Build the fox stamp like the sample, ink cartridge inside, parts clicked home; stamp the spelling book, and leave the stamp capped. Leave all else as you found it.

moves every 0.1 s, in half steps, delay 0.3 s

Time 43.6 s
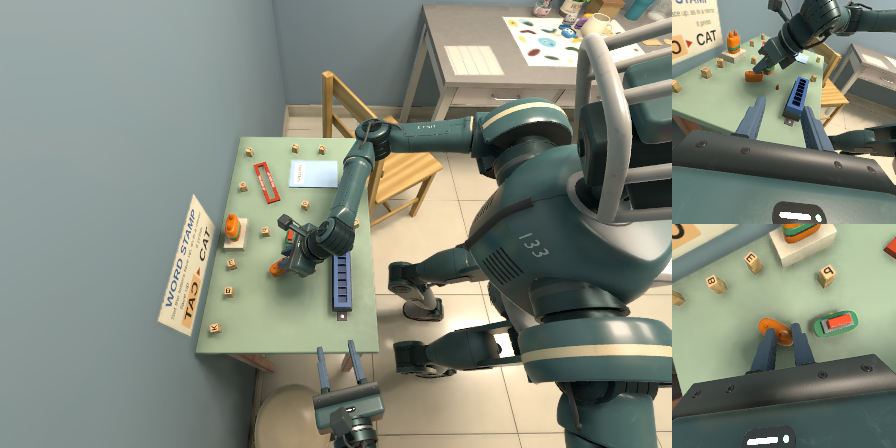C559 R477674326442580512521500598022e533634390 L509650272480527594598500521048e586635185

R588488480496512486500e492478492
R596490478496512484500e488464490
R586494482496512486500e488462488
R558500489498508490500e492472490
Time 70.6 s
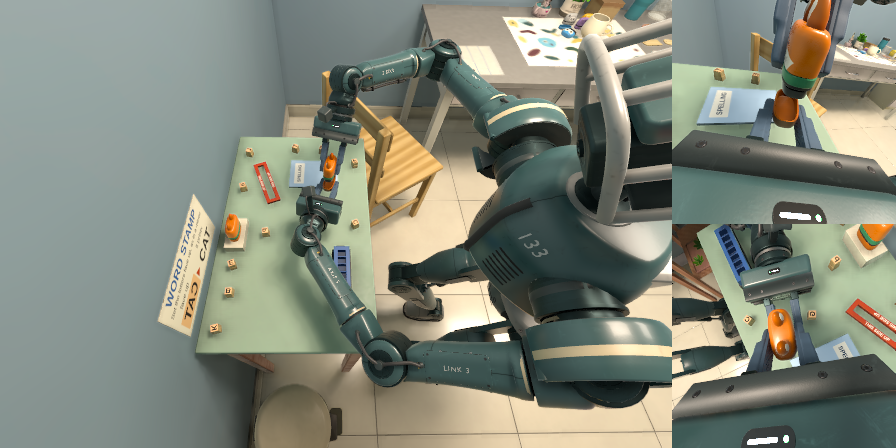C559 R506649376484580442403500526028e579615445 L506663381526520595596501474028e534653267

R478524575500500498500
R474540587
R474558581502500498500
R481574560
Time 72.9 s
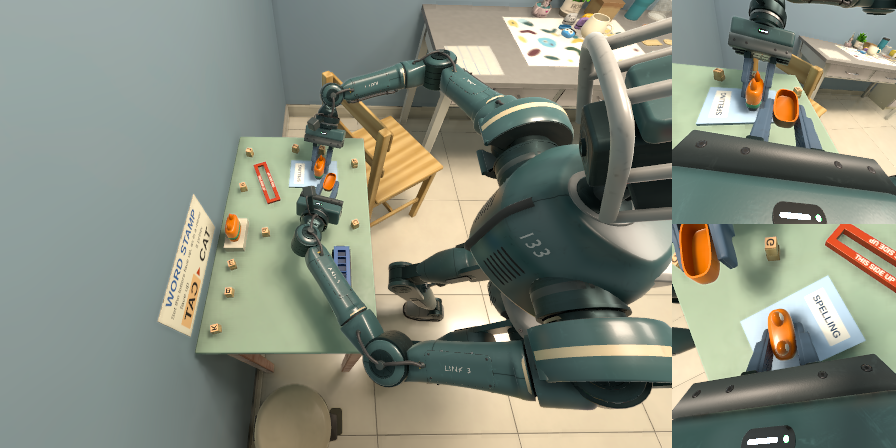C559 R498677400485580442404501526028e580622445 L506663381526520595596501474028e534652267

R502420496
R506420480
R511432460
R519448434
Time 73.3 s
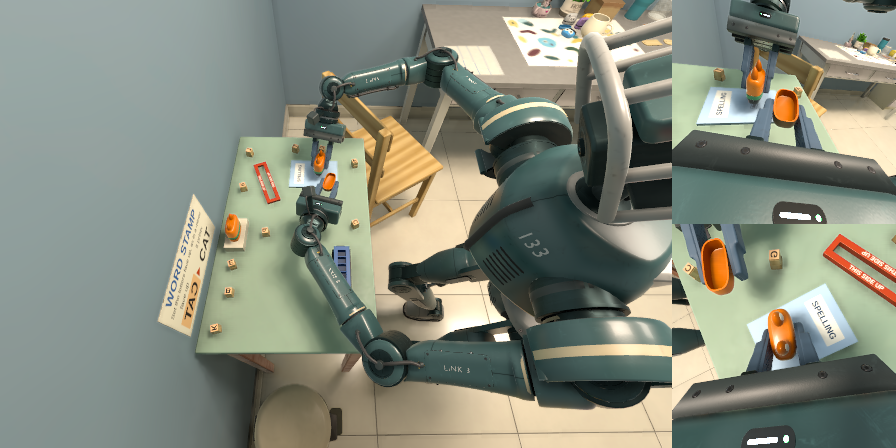C559 R499667399485580442404501526028e581619445 L506663381526520595596501474028e534652267

R524464415
R524478415498500502500
R520488432
R515496456
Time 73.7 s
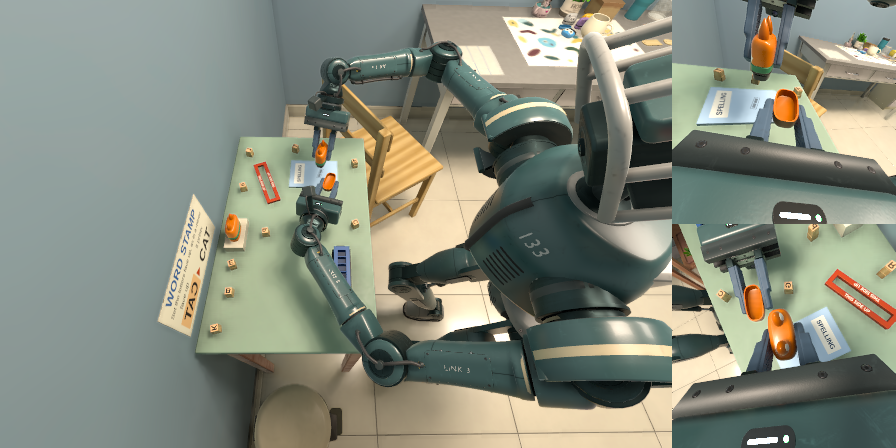C559 R502654389485581443404501526028e580616445 L506663381526520595596501474028e534652267

R508500478
R502500492
hold
R500500500
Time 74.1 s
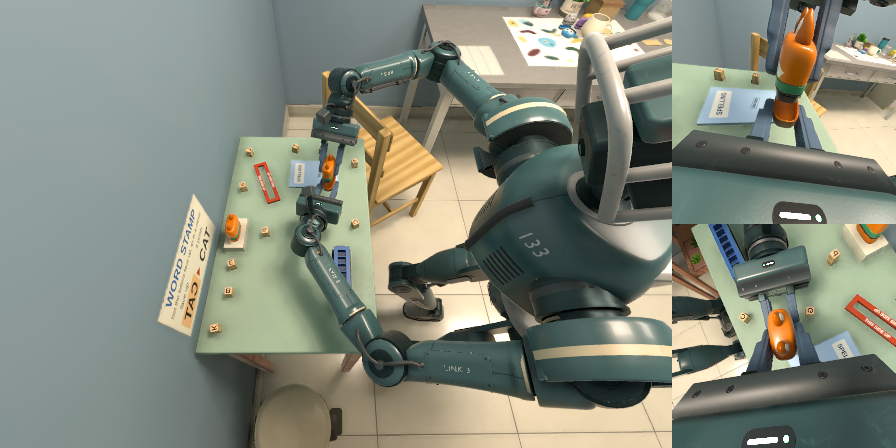C559 R506652376484580442404500526028e579616445 L506663381526520595596501474028e534652267

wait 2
R500500500502500502500
R500500500506500506500
R500500502510500510500
R500500502514500514500
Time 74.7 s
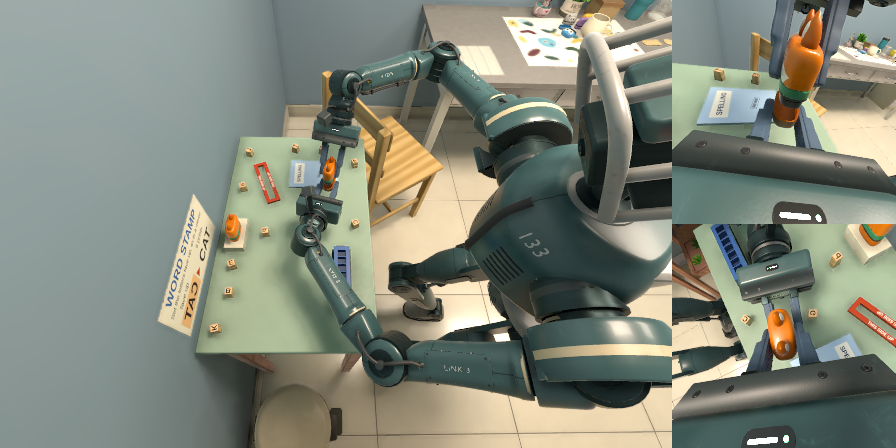C559 R506652376484580442404500526028e579616445 L506663381526520595596501474028e534652267

R500506502512500512500
R500510500510500510500e504492502
R500514500
R500514500
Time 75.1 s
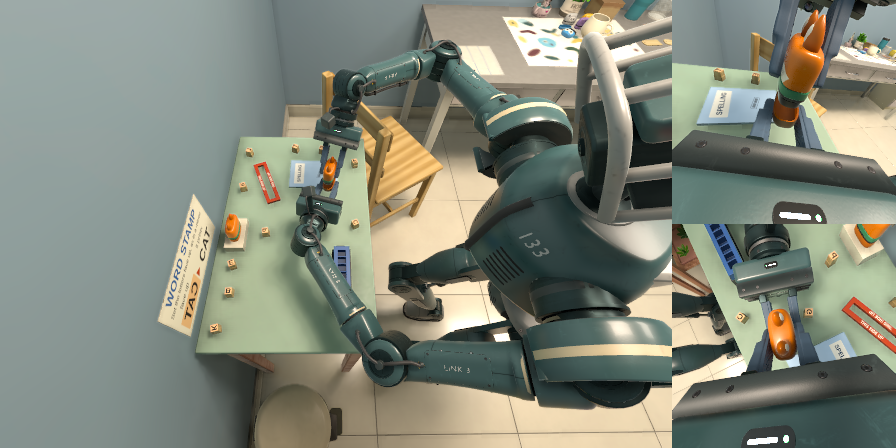C559 R506652376478583449404490526028e580616445 L506663381526520595596501474028e534652267

R502512500
hold
R502502496
R504504492
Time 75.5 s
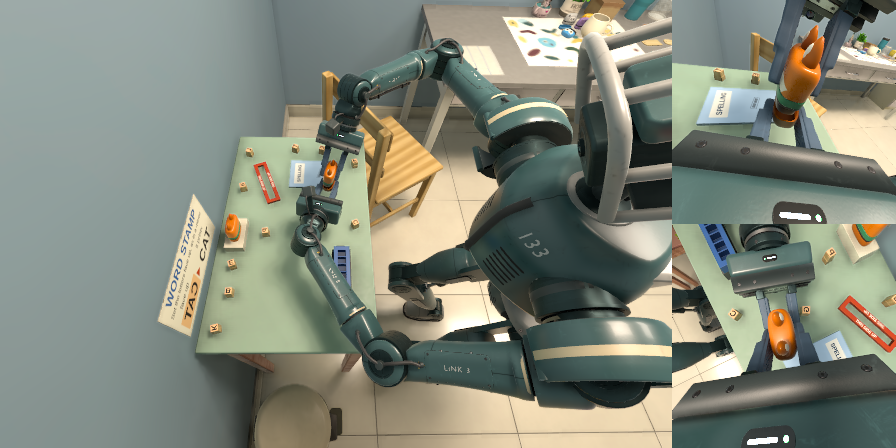C559 R506655376475584452404487526028e581615446 L506663381526520595596501474028e534652267

hold
R502504498496500498500
R500506502490498490500
R498508504486498484500
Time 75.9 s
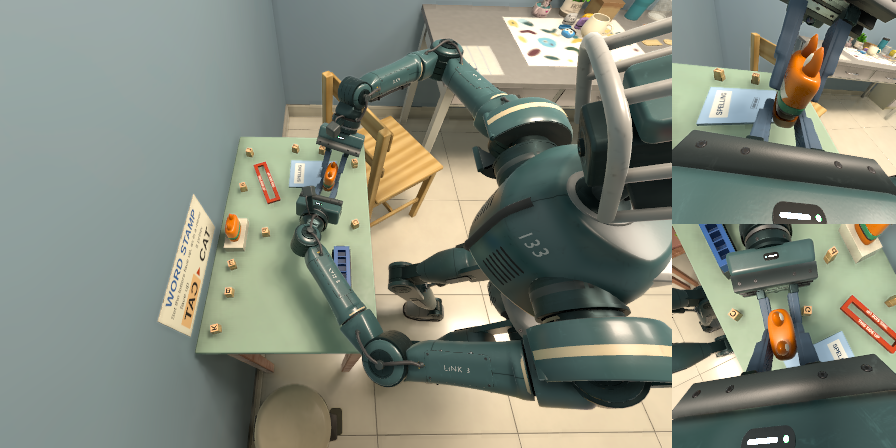C559 R507656375475584452404486526028e581615446 L506663381526520595596501474028e534652267

R496508502486500486500
R498508502488500490500
R500506502492500494500
R500504502
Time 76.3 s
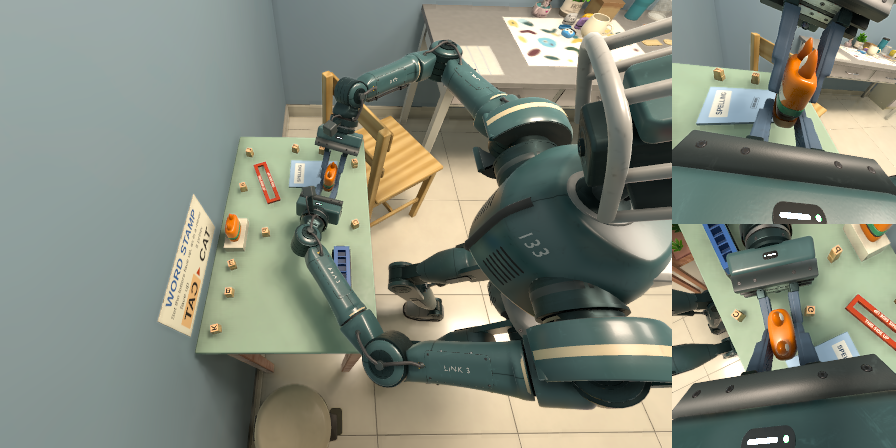C559 R506657376482582445403496526028e580617445 L506663381526520595596501474028e534652267

R500502500
hold
hold
R500508500502500498500 L500492502502500500500
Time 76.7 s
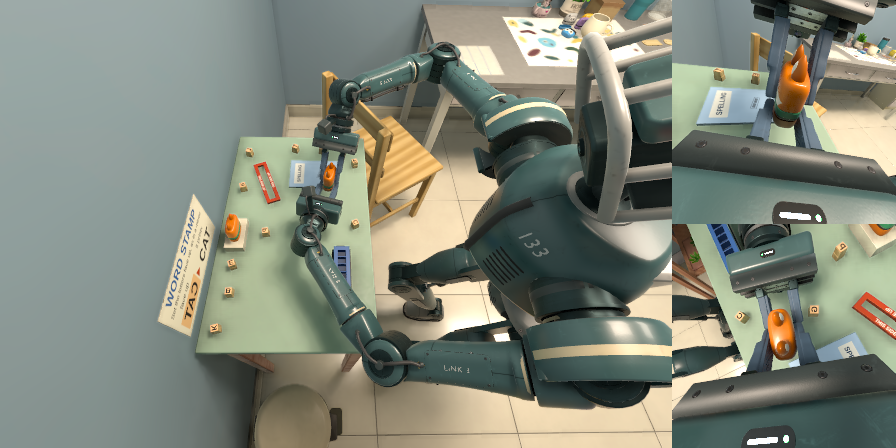C559 R506658376484580442403500526028e580617445 L506663381526520595596501474028e534652267

R502514500 L500486502504500500500
R502520498504500498500 L502476504506500500500
R504528498 L504470506508502498500
R506532498504500496500 L504466506
R506534498 L504464508
L504464508510500498500
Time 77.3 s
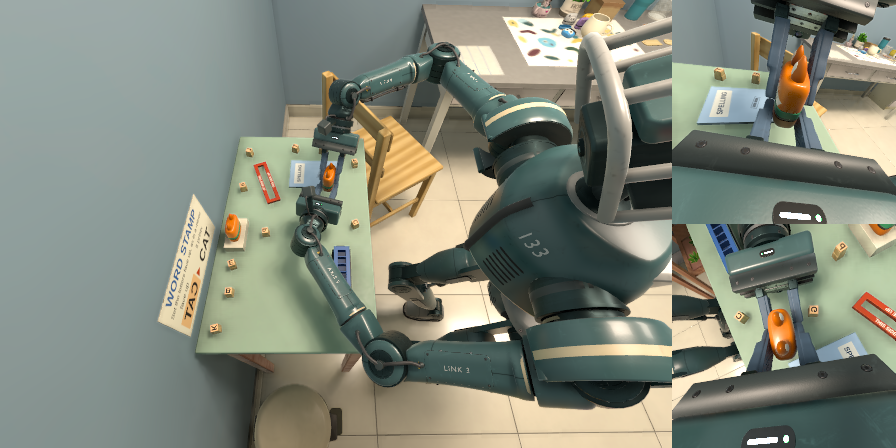C559 R506658376484580442403500526028e580617445 L506662381525520595597501474028e534652267

hold
L502464508
hold
R504532498 L502466508
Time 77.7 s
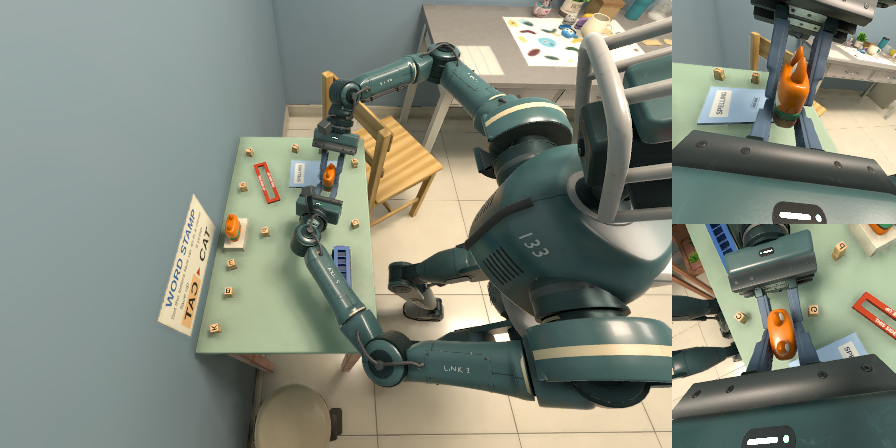C559 R506658376484580442404500526028e580617445 L506663381526520595596501474028e534652267

R504518500502500498500 L502482504504500500500
R502506500500500500500 L500496502500500500516
R500504500 L500500500
R500506498 L500504498
hold
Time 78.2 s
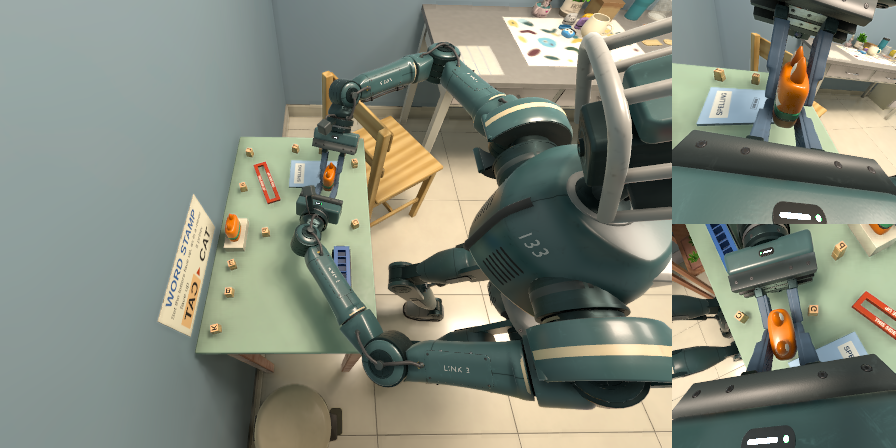C559 R506658376484580442404500526028e580617445 L506662381526520595596501474028e534652267

hold
L500502500
hold
hold
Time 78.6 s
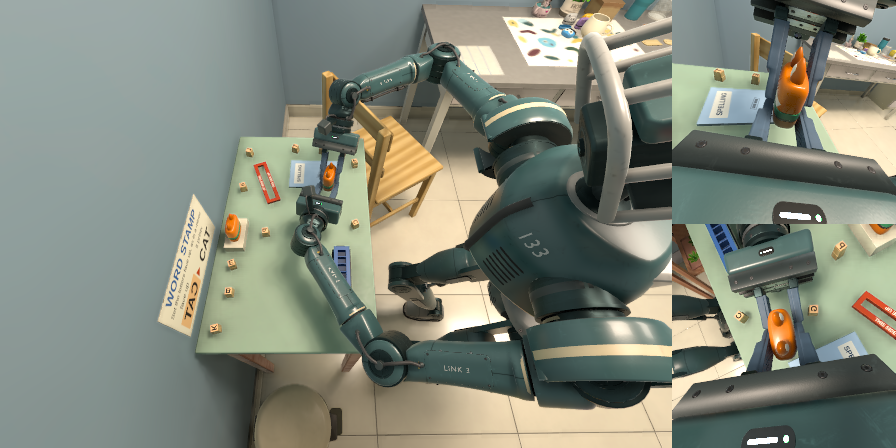C559 R506658376484580442403500526028e580617445 L506662381526520595596501474034e534652267

L500502498
L498502490
L494502478
L487500454
L480496430496500502500e491492440
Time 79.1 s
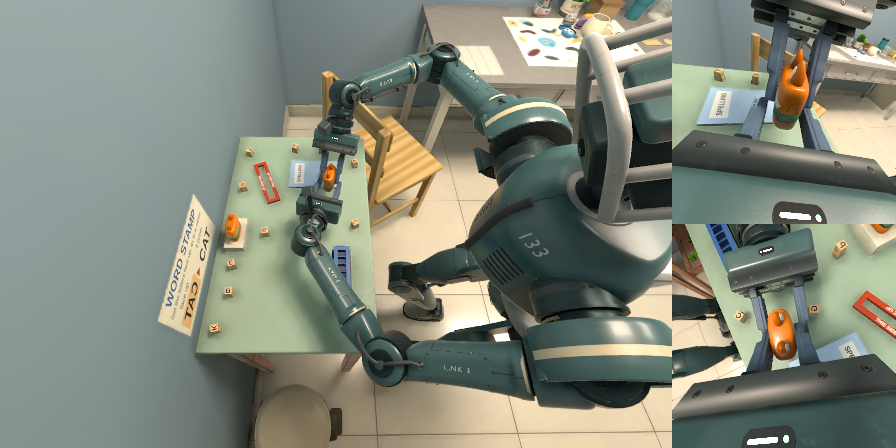C559 R506659376484580442403500526028e580618445 L506662381526520595596501474044e534653266

R500504498 L474490413488500504500e484476424
R500510496 L474480409482500504500e480460424
R500528490 L476474419476500507500
R500544486 L478470432472500507500
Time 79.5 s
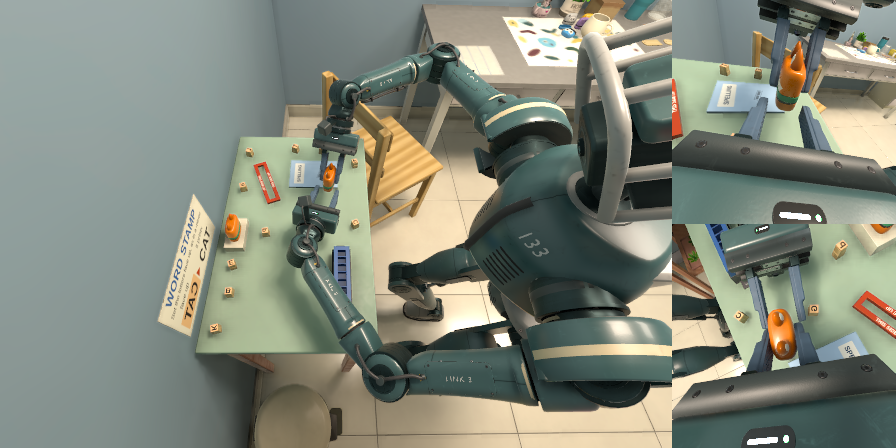C559 R506659376484580442403500526028e580618445 L503662369525522594597502474044e533651254

R500558484500500498500 L485472456472500507500
R500564484 L491476476476500507500
R500558488 L498486490484500504500
R500544490 L498492496
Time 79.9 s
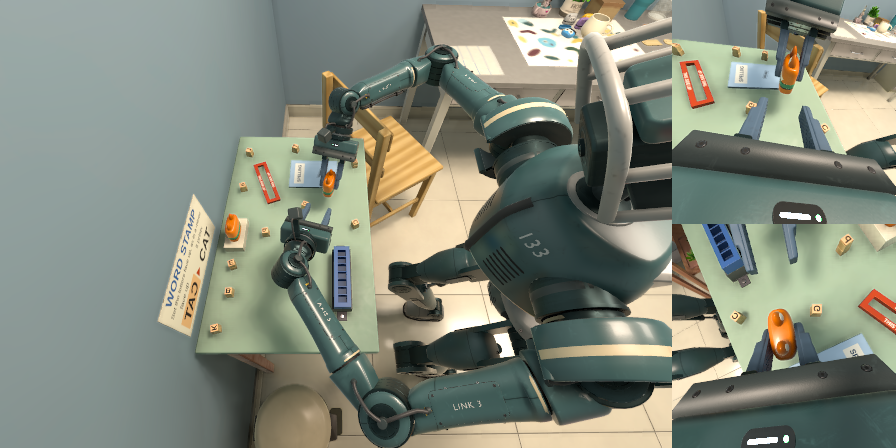C559 R506666374485580442403500526028e578620444 L498656353523540589597501474044e529639243

R500526494 L500498500498500500500
R500512498
hold
hold
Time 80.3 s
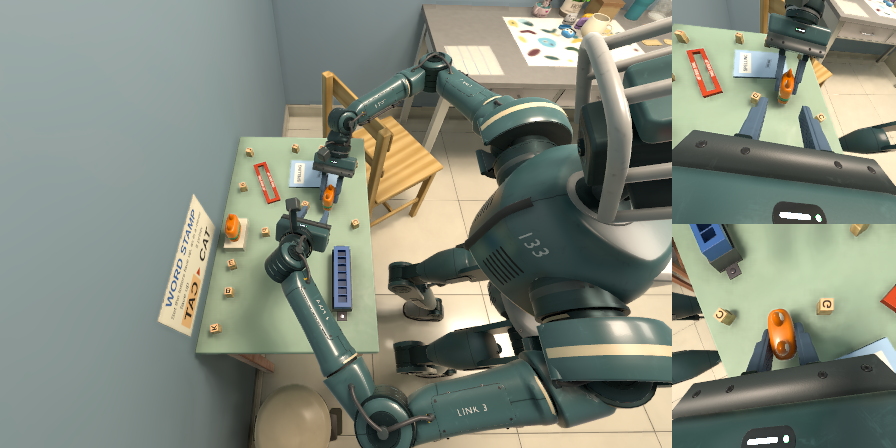C559 R506677371485580442404501526028e577623443 L498654351522549584596501474044e527634243

hold
R502504502500500500516
hold
hold
R498498498
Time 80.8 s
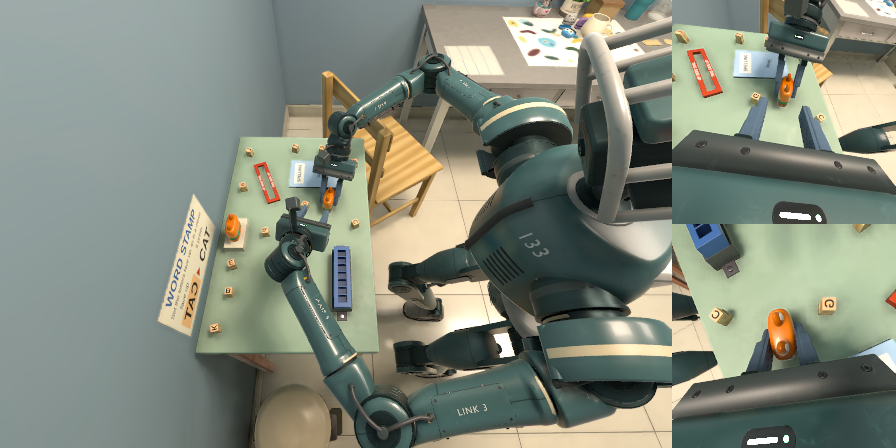C559 R506677371485580442404501526028e577624443 L498654351522549584597501474044e527634243

R498490500
R500476504
R502458510
R504438516e512476508
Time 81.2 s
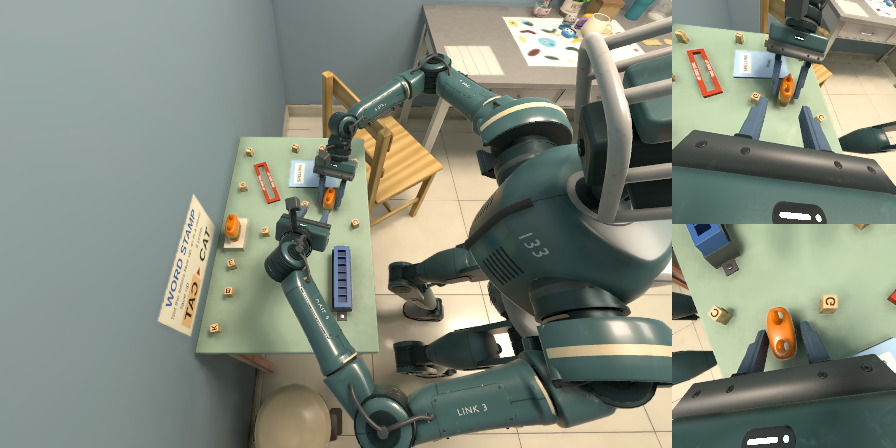C559 R506678371485580442404501526044e577624443 L498654351522549584596501474044e527634243

R506432522e516470510
R507436526
R507448524
R506462522
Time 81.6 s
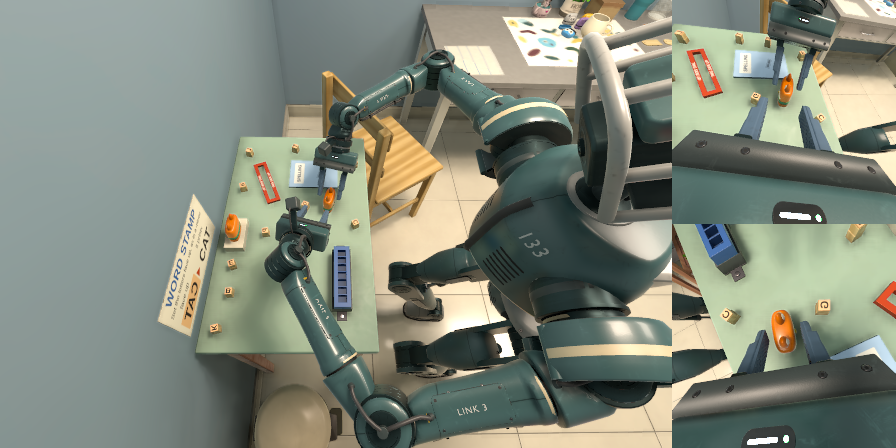C559 R506667374485580442404501526044e580619445 L498654351522549584596501474044e527634243

R504476516
R502490510
R500496504
hold
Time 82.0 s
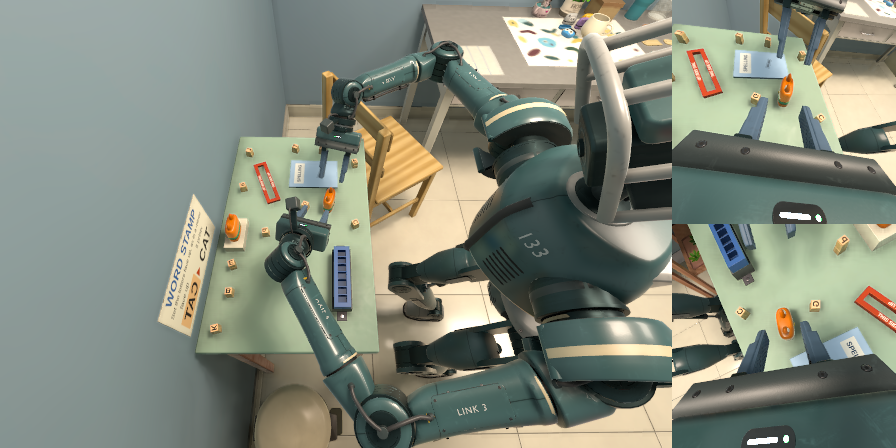C559 R508657379485580442404501526044e583616446 L498654351522549584596501474044e527634243

hold
hold
hold
hold
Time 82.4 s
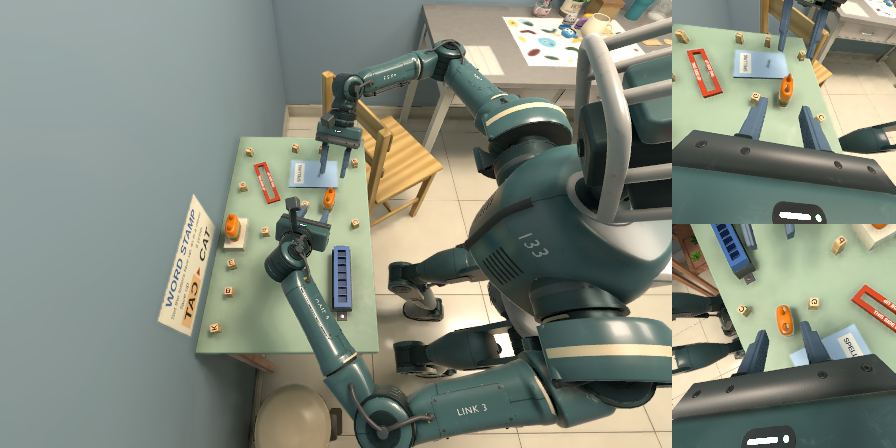C559 R508656380485580442403501526044e583616446 L498654351522549584596501474044e527634243

hold
hold
hold
hold
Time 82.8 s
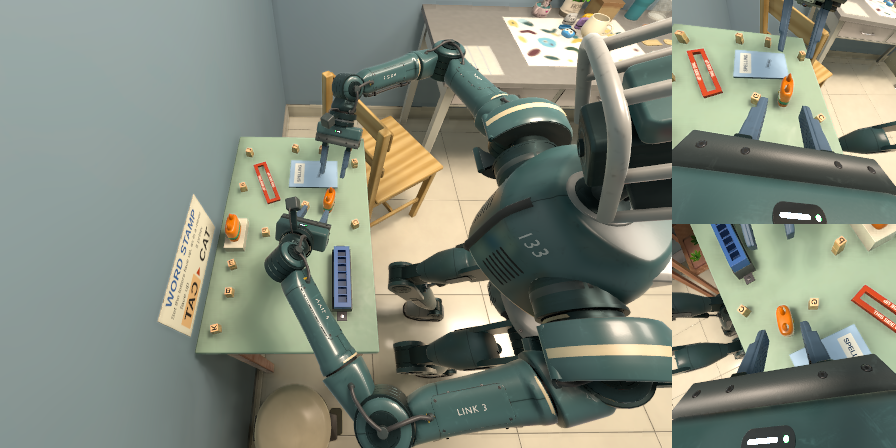C559 R508656380485580442403501526044e583616446 L498654351522549584596501474044e527634243

hold
hold
hold
hold
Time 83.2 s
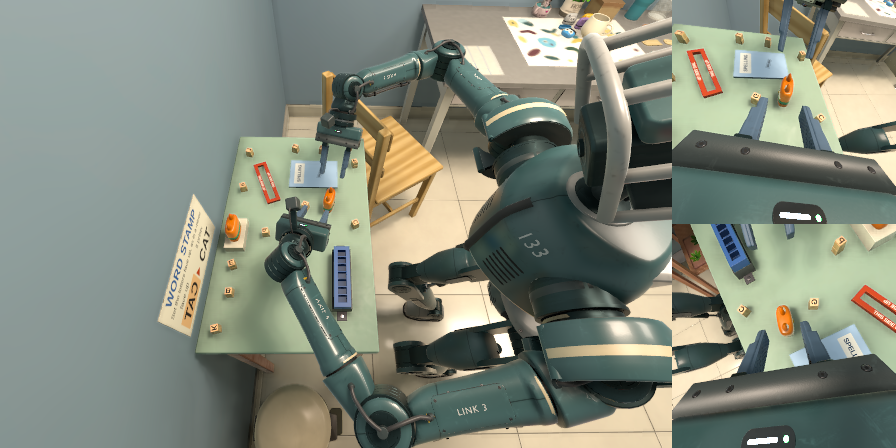C559 R508656380485580442403501526044e583616446 L498654351522549584596501474044e527634243

done
